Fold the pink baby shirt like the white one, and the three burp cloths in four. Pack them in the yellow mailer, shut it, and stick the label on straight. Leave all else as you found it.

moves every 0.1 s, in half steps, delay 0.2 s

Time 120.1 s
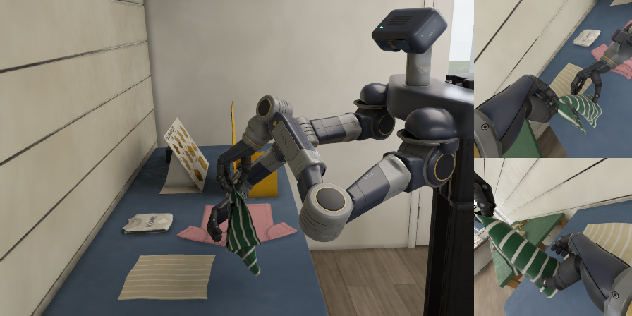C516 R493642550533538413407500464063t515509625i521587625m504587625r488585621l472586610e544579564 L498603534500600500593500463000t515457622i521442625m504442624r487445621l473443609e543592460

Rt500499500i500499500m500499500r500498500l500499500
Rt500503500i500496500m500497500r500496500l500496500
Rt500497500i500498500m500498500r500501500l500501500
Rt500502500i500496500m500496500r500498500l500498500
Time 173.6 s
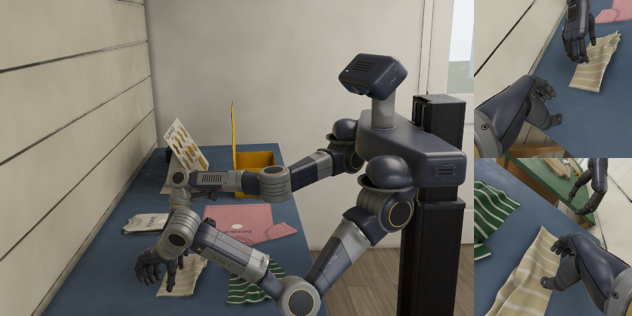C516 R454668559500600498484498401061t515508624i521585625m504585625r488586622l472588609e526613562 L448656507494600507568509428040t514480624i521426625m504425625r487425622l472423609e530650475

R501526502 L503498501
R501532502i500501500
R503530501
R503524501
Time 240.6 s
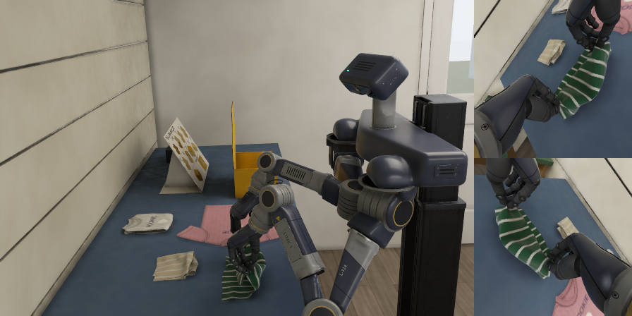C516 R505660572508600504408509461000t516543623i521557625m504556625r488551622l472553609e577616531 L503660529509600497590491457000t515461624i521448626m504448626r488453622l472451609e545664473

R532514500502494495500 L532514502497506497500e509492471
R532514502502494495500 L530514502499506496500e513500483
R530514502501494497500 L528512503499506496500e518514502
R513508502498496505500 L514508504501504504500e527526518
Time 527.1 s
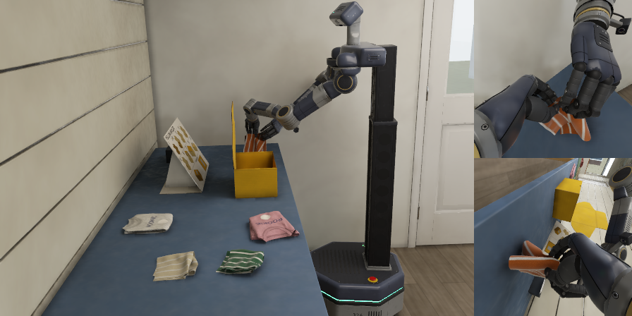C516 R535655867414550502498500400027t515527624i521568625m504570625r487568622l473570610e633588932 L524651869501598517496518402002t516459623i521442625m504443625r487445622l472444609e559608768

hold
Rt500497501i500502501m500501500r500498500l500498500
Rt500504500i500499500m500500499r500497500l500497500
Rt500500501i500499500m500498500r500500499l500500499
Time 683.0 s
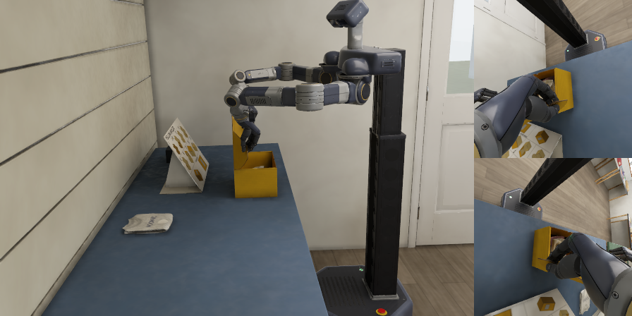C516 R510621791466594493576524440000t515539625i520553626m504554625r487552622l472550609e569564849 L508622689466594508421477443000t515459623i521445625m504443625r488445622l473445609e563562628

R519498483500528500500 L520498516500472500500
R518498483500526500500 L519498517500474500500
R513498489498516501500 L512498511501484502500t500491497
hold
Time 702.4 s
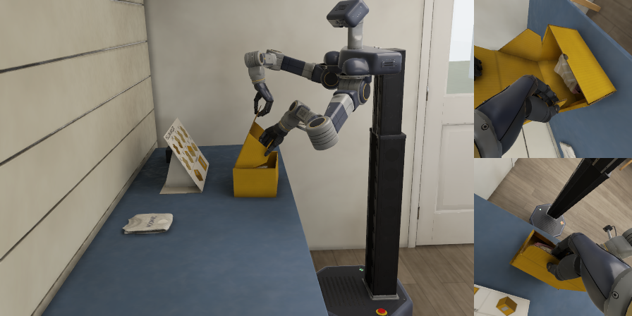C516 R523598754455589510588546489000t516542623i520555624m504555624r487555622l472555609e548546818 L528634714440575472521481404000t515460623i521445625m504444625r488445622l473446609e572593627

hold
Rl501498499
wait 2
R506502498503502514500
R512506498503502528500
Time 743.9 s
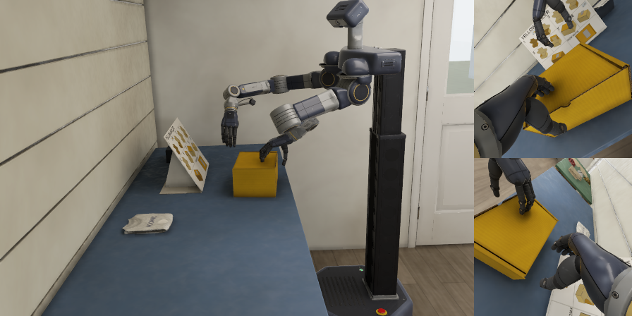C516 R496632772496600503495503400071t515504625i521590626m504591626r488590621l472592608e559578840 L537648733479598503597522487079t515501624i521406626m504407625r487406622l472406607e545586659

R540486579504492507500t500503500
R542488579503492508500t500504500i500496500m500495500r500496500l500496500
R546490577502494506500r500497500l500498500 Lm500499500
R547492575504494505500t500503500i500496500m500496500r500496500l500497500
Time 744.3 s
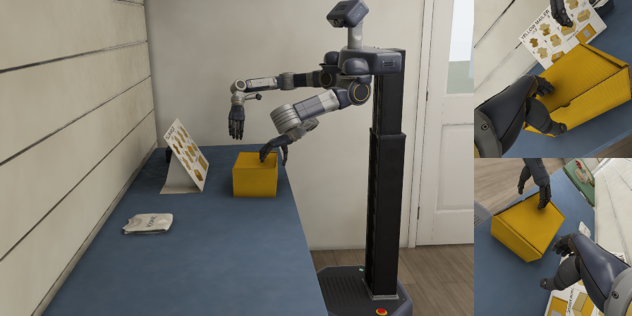C516 R504629790490599505500505400064t515506625i521585626m504586626r488586621l472587609e572577851 L537649733479598503597522487079t515501624i521406626m504407625r487406622l472406607e545586658

R551494574504494505500t500504500
R553496573504494505500i500496500m500496500r500496500l500496500 L502500499
R554500570504494505500t500504500
R554502566502494506500t500504500
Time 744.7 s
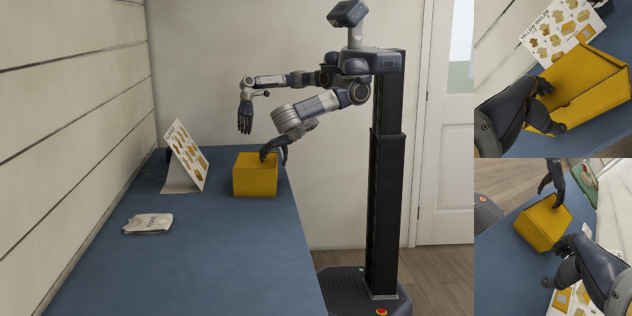C516 R514628807485599507504507400056t515510625i521581626m504581626r488582621l472584609e587577859 L537649734479598503597521487079t515501624i521406626m504406625r487406622l472406607e545586658

R538502544501496504500t500506499i500497499m500498499e546510512 Lm499499501
R516500516t500501500i501500500m500500499e516508503
Rt500501500
R499498496502500499500t500499500i500501500m500501500
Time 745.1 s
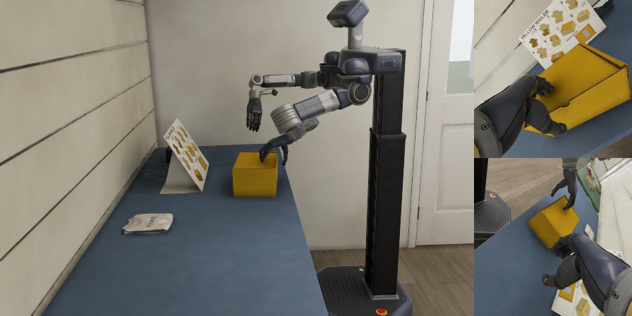C516 R522628817482598507507508401048t515515624i521578625m504579625r488580621l472582609e598578862 L538649734479598503597522487079t515501624i521406626m504406626r487406622l472406607e545586659

hold
L501494497
L502488499m500500499
L502484499
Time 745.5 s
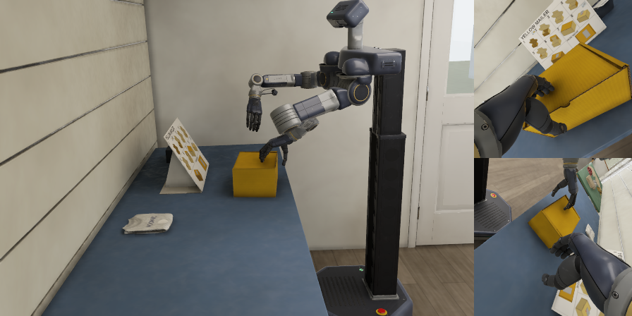C516 R522628816482598507507509401049t515515624i521579625m504580625r488580621l472582609e598578862 L537648734479598503597522487080t515501624i521406626m503406626r487406622l472406607e545586659

L503482497t500499501m501501500r500501500l500499500
L503466484499510498500t500499500e503458472
L503448472496524495500i500501500m500501500l500501500
L507440459496530493500t501494500i500502500m500501500l500501500
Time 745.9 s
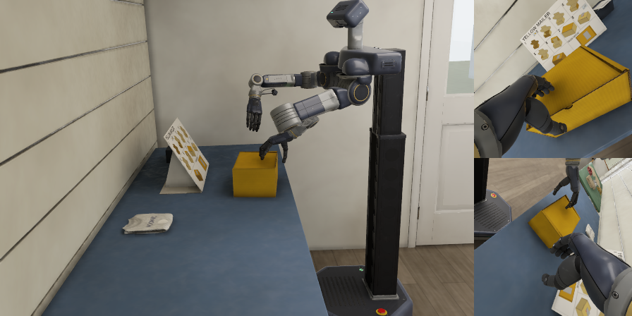C516 R522628817482598507507509401050t515515624i521579625m504580625r488580621l472582609e598578862 L537643733479598503597521484079t515500625i521406626m504406626r487406622l472405607e545582656

L509444452496532493500t500499500i500501500m500501500r500501500
L509450446496532493500i500501500m500501500e571402399
L510454444497532492500
L508470461498520494500e571444435
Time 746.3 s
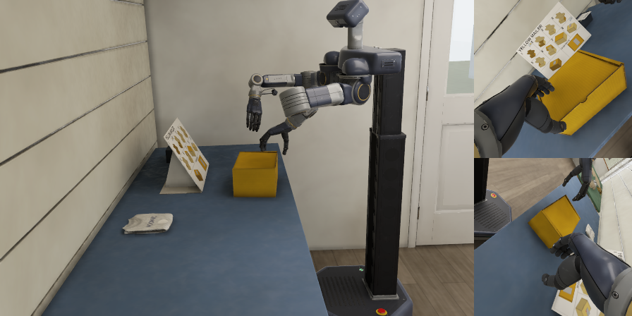C516 R522628816482598508507509401050t515515624i521579625m504580625r488580621l472582609e598578862 L539631723485599504591515461075t515498624i521408626m504407625r487407622l472406607e555563636

L506488485499508498500e533502467
Le511538483
L501496489499504498500t500499500m500501500r500501500l500501501e527532474
R502500499 L504482463498516494500e573484454
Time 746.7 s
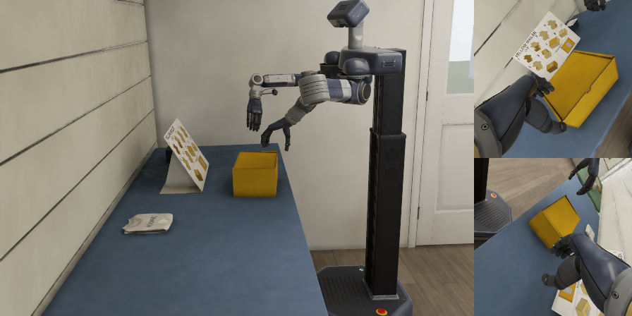C516 R522628816482598508507509401050t515515624i521579625m504580625r488580621l472582609e598578862 L540627718488599504587512452075t515498624i521408626m504408625r487407622l472406607e565559627

L509474452498522494500e591460450
L509480471499514498500e557490470
L504494492e519526483
Li500501500m500501500r500501500e505542490
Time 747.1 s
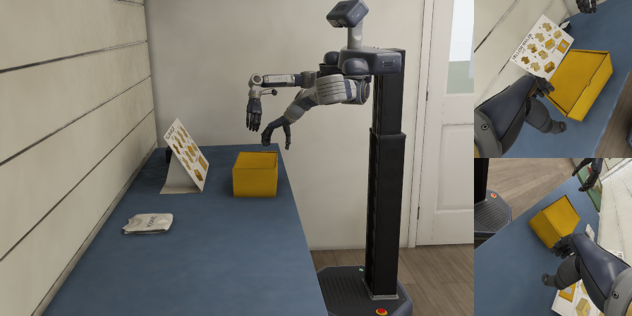C516 R522628816482598508507509401050t515515624i521579625m504580625r488580621l472582609e598578862 L541623711491600504581509442074t515498624i521408626m504409625r487408622l472407608e579556618

L499492479497510499500e542514479
L508480451496524495500t500499500m500501500l500501500e585456475
L514474436496528493500t500496500i500501500r500501500e600422478
L513472432496528493500t500499500m500501500l500501500e593464483
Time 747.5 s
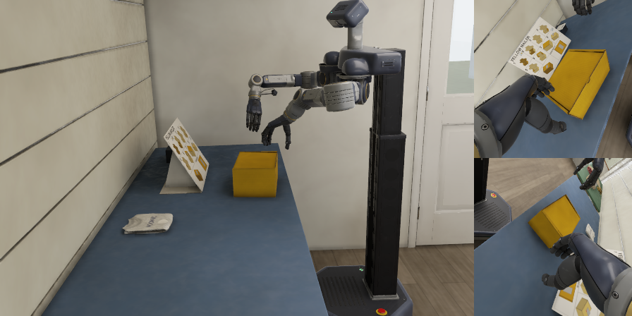C516 R521629816482598507507509401050t515515624i521579625m504580625r488580621l472582609e598578862 L541622706494600503576506435073t515497624i521409626m504409625r487409622l472408608e589557614

L509476434497530492500t500497500i500501500r500501500e583516482
L509478434497534492500t500501500i500501500m500501500l500502501
L509484452498526494500i500501500
L506492481t500501500
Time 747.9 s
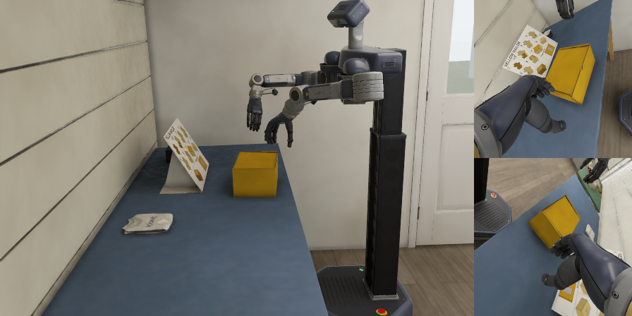C516 R522628816482598508507509401050t515515624i521579625m504580625r488580621l472582609e598578862 L543616691499600500560501420070t515495624i521410626m504410625r487410622l472409608e608556610

Ll500499500
L503500501
hold
B501496500
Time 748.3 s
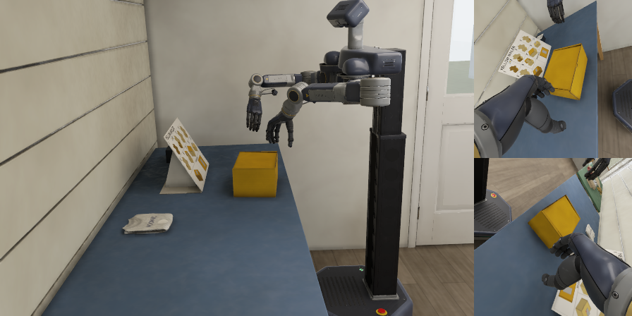C516 R522628816482598508507509401050t515515624i521579625m504580625r488580621l472582609e598578862 L544615689500600500556500417070t515496624i521410625m504410625r487410622l472409609e610558610

B503486500
B506472500
L501498510 B510460500
L501498515498502501500 B512451500
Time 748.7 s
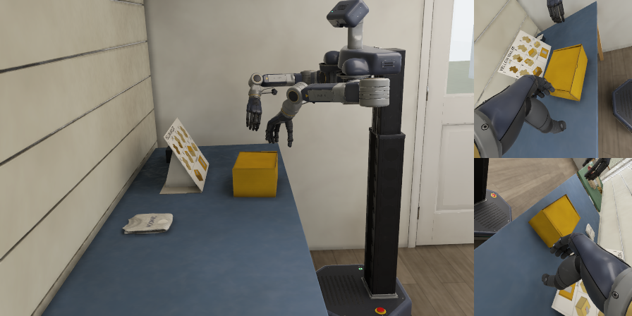C516 R521628820482598508507510401050t515515624i521579625m504580625r488580621l472582609e596578868 L543616693500600501556501417070t515496624i521410625m504410625r487410622l472409609e609558616

B513445500
B513442501
B513445501
B511451500
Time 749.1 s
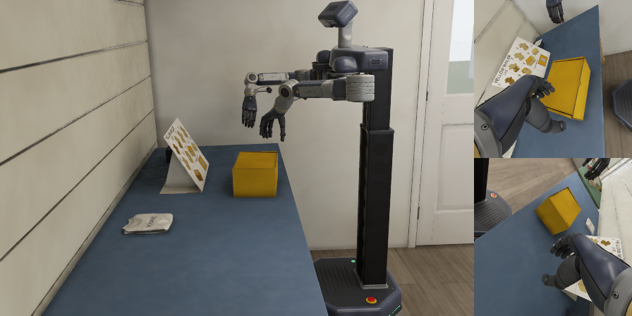C516 R515629846482598507507509401050t515515624i521579625m504580625r488580621l472582609e591578891 L537616718500600500555500417070t515496624i521410625m504410625r487410622l472409609e604558639

B509460500
B507471500
B504484500
hold
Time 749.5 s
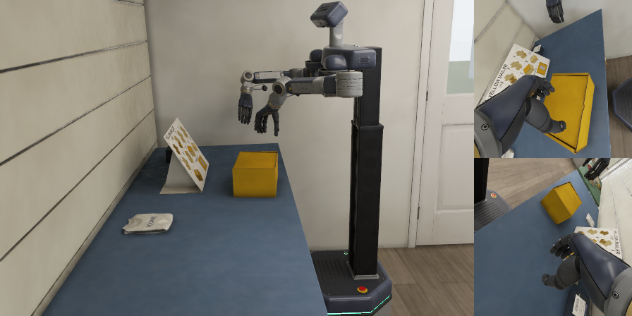C516 R511629865482598507507508401050t515515624i521579625m504580625r488580621l472582609e587578910 L534616737500600500556500417070t515496624i521410625m504410625r487410622l472409609e600558658

hold
hold
hold
hold
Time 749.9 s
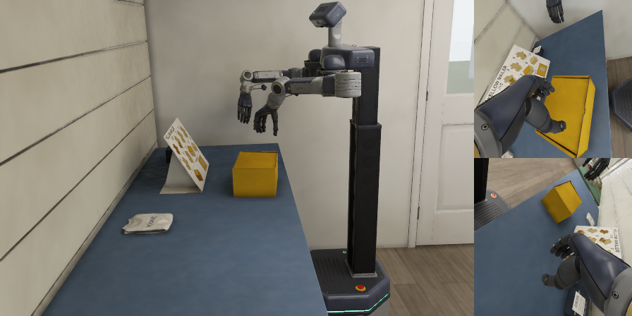C516 R511628864482598508507509401050t515515624i521579625m504580625r488580621l472582609e587578911 L534616736500600500556500417070t515496624i521410625m504410625r487410622l472409609e600558659

hold
hold
hold
hold
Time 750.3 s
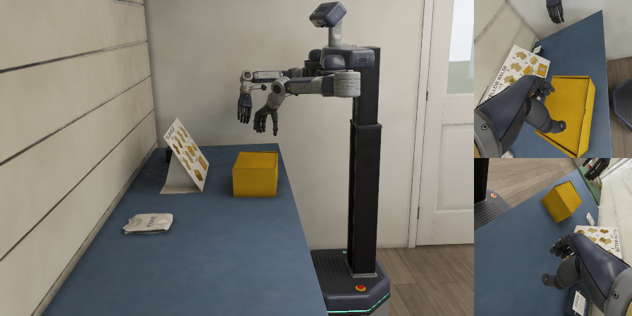C516 R511629865482598507507509401050t515515624i521579625m504580625r488580621l472582609e587578911 L533616738500600500556500417070t515496624i521410625m504410625r487410622l472409609e600558659

R493504498506492506500m500499500r500499500l500499500
R483512500514482510500m500501500r500498500
R478514499517478511500t500506500i500498500m500499500l500499500
R477512500515478514500t500502500m500498500l500499500
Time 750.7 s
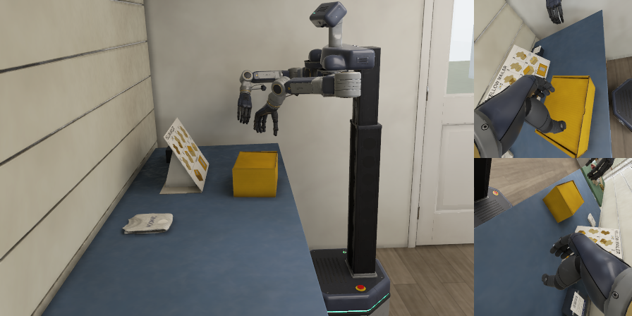C516 R509630865478597511513514402049t515515624i521579625m504579625r488579621l472581609e585578910 L534616737500600500556500417070t515496624i521410625m504410625r487410622l472409609e600558659

R478512499515478514500t500508499i500496500r500499500l500499500
R480512498515478514500t500499500i500499500r500499500l500498500
R480512498515480514500
R480512498517480513500t500498500m500501500r500499500
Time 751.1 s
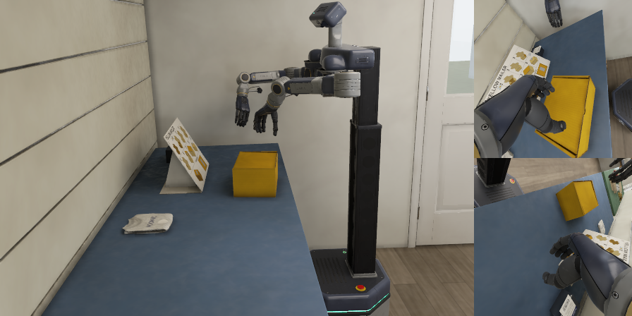C516 R503633865466592518527527408041t515520624i521576625m504577625r488578621l472580609e580577909 L533616737500600500556500417070t515496624i521410625m504410625r487410622l472409609e600558659

R480514498517478511500t500499500m500499500r500499500
R480514498515478512500t500501500i500499500m500498500r500498500l500499500
R478512499515478514500t500505500i500497500m500499500
R480512498515478514500t500501500i500498500m500498500l500498500
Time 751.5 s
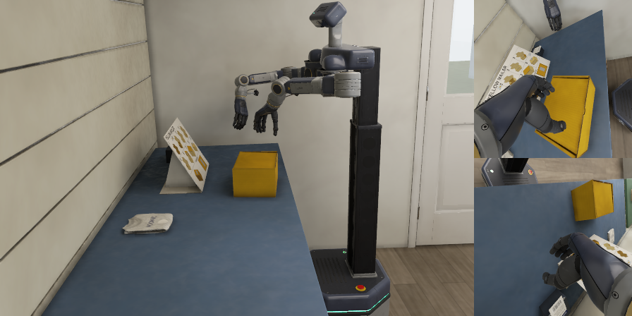C516 R499635865456587522537539416044t515518624i521577625m504577625r488577621l472579609e577576908 L534616737500600500556500417070t515496624i521410625m504410625r487410622l472409609e600558659

R480512498515480514500t500507499i500497500
R478512499515480512500t500499500i500499500r500499500
R478514499517478511500t500503500i500498500
R479514501517478513500t500497501i500501501m500501501r500498500l500499500
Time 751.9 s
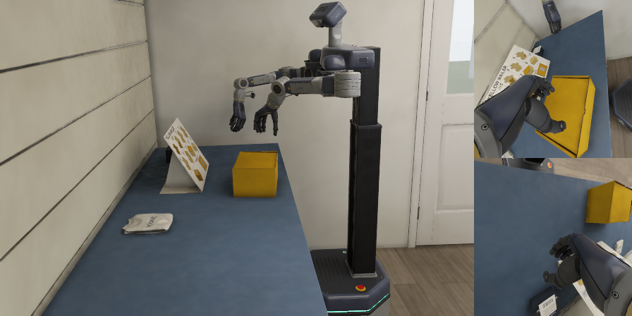C516 R493638865444579524545553428037t515522624i521573625m504575625r488576622l472577609e574576907 L534616737500600500556500417070t515496624i521410625m504410625r487410622l472409609e600558659

R479512501515478514500t500503500i500498500m500500501
R480512498515478512500t500499500i500499500m500498500l500498500
R480512498515480514500i500499500
R481514500515480514500t500499500m500499500r500499500
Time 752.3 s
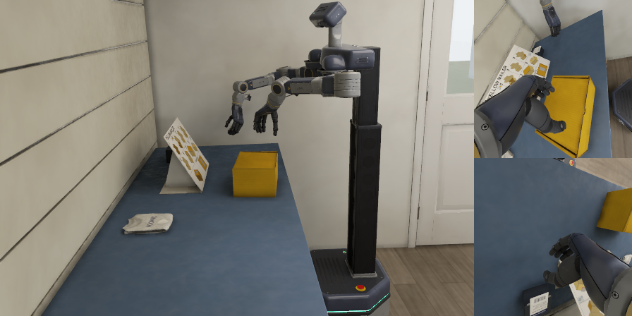C516 R487641865432570522551566445036t515523624i521572625m504575626r488574622l472576609e570575905 L533616737500600500556500417070t515496624i521410625m504410625r487410622l472409609e600558659

R479514501515478512500m500498500
R479512501517478511500t500499500i500499500m500501500r500498500l500499500
R479512501517480513500t500505499i500496499m500499499
R478514499515480514500t500502500i500498500m500498500l500498500
